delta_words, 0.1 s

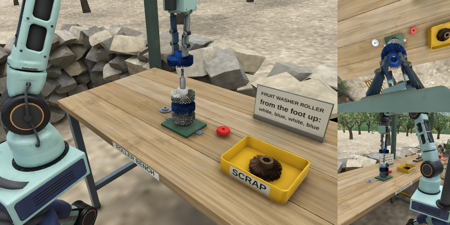R 28 218 845, -2 100 0, 70 1 -72, 32. Base. Camera 523, -2 48 88, 100 5 0

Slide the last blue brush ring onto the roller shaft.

R right 5 down 8 near 3 cw 1 tipright 1 close 11 B500500500
